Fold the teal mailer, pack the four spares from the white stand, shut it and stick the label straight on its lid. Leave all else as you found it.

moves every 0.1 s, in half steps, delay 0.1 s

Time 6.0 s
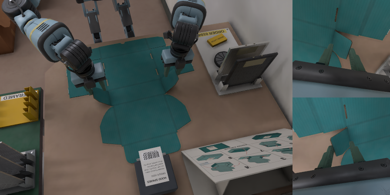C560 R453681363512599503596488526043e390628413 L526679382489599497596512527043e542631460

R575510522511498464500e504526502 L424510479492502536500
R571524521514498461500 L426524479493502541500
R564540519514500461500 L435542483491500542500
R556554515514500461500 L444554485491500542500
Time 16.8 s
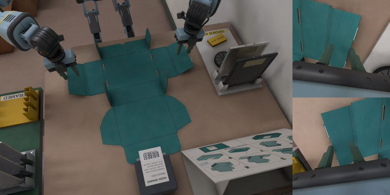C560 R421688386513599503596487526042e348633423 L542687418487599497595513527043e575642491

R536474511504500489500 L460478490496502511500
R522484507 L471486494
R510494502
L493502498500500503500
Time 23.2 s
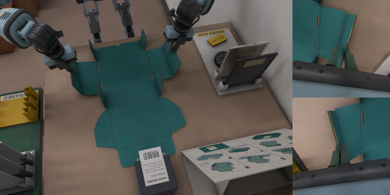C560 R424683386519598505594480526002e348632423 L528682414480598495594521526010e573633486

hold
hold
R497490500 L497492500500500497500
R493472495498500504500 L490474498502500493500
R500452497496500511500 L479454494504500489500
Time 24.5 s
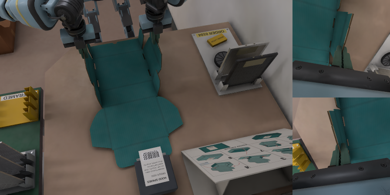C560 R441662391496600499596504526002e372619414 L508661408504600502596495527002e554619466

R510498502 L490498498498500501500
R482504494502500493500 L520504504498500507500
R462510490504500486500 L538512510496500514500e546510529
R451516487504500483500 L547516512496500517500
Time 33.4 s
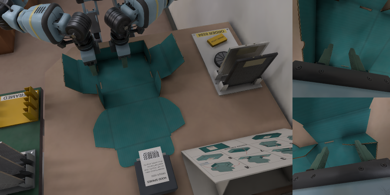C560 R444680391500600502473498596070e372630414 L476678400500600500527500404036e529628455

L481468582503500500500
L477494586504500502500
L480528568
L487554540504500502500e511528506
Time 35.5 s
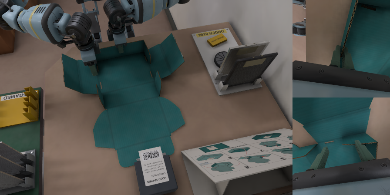C560 R444680391500600502473499596070e372630414 L471687421499600502527502404003e537634458

hold
R500498494496502501500 L502502499
R504464486496506501500 L501506502
R513446463497512500500 L503512503
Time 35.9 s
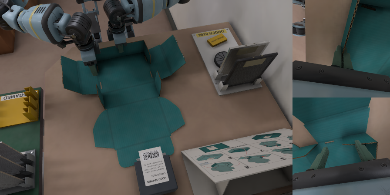C560 R444680391500600501473499596070e372630414 L471687420500600501527501404002e538634459

R523462435499520498500 L501516504
R532486414500524500500 L502518506
R533498407498526501500
R533500413498526501500
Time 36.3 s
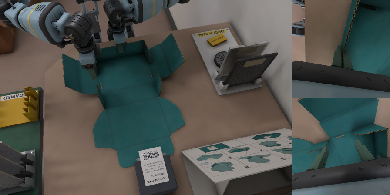C560 R449672378500600501486499599070e381626413 L471687420500600500527500404002e538634459

R528500420499524498500
R526504430499522498500
R518526450498514501500
R510548472498508501500
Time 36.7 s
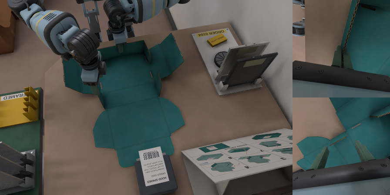C560 R455672361500600501505499600070e399624413 L471687420500600500527500404002e538634459

R505560488e515520505
R502556496
R499534508
R496512520
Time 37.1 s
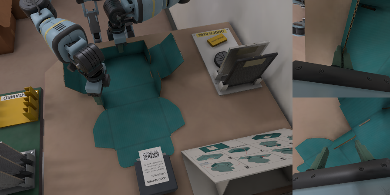C560 R456683358500600500508500600070e404627414 L471687420500600500527500404002e538634459

R491488526
R491476532
R492474539
R491476542
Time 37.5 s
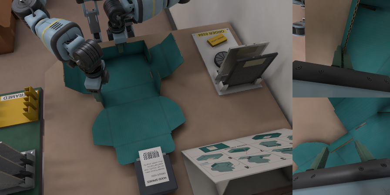C560 R455682363500600499508501600071e396628413 L471687420500600500527500404002e538634459

R488480545
R487484546503498500500 L503518503
R485490547503492500500
R484496548504484502500e462496502
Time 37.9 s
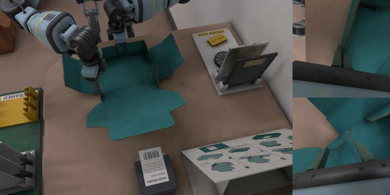C560 R452677371500600498507502600071e387627413 L471687421500600500527500404002e538634459

R481502548504476502500
R480508547503470500500
R480514544503466500500
R480518541504468502500
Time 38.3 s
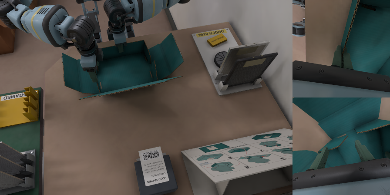C560 R448676381501600498491502600070e378627413 L471687421500600500527500404002e538634459

R483524541504476502500
R487528537504486502500
R491532526
R496530514
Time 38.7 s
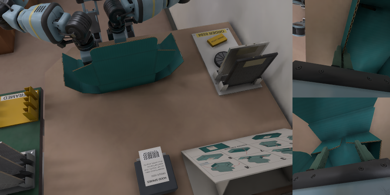C560 R445679390501600499474501596070e372630414 L471687421500600500527500404002e538634459

R498528510
hold
hold
R498528510503500503506 L503514503506500500540
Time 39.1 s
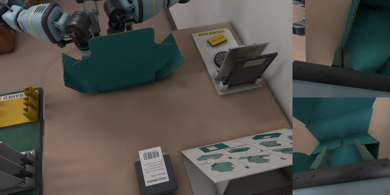C560 R444680390501600499473501596069e371630415 L471687421500600500527500404002e538634459

L503510503506500500540
R504532510501500502500 L500500500504498502540
R508532512 L500486500501496502527
R512532514498500501500 L507464499503484503500
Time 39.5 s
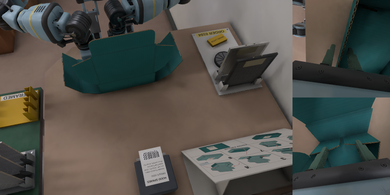C560 R445680390501600499474501596073e371630414 L471688421500600503527503404040e538635459

R512532514 L516442500504472507500
R512532514498500501500 L520432501506466510500
R509532513498502501500 L524434500506464510500e529472509
L540448494505462509500
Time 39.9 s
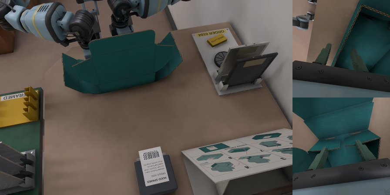C560 R448680391502600498474503596074e373631414 L474677421494600505543507410052e542632460

R499532508498500501500 L559462489505462509500
L576476487506464510500
L583484486506464510500
L586488483507464508500
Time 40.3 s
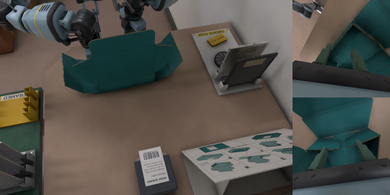C560 R449680392502600497474503597074e374631414 L486668420485599506565514426052e552629465

L586488483507464508500
L588490485505464509500e549496542
L590492488505464509500e549496545
L591496492505464509500e546502547
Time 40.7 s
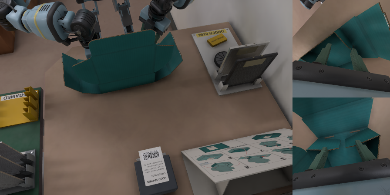C560 R449680392502600497475503597074e374631414 L505666417477597505582522447052e563629474

L591500498505464509500e543504547
L594502498507464508500e540502550
L592504499507464508500e536502548
L592502499505464509500
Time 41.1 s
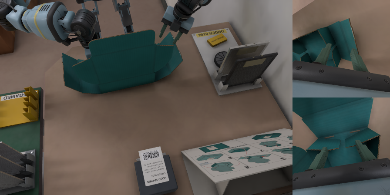C560 R449680392502600497475503597074e374631414 L525665417470595501591530471052e573629484

L587506499505464509500
L565520499507464508500
L538536498507462505500
L520548499507462505500
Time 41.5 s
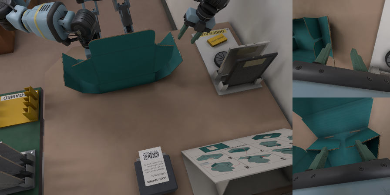C560 R449680392502600497475503597074e374631414 L543667417463593496593536498052e578630493

L510556499505466506500
L497576497501476510500
L486588496499488514500e500538516
L487560498498496510500
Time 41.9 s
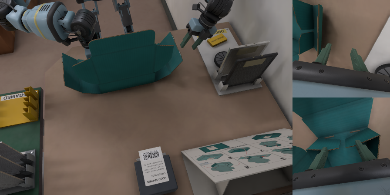C560 R449680392502600497475503597074e374631414 L546679417460591490589541522052e580637498

L495520497
hold
hold
L467492489499500511500
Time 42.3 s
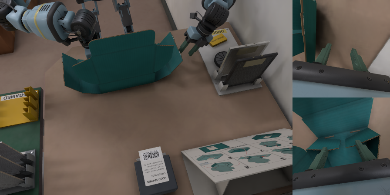C560 R449680392502600497475503597074e374631414 L544687416456589488586545523052e580640499

L433482478496500522500
L420480474494500527500
L421482476492500528500
L424486479492500528500
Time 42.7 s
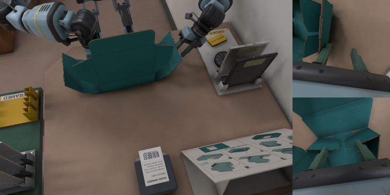C560 R449680392502600497475503597074e374631414 L533684413445582486580557521052e578642496

L426492479492500528500
L433490481494500521500e485516486
L439488484498500513500e486504481
L446482486500500500500
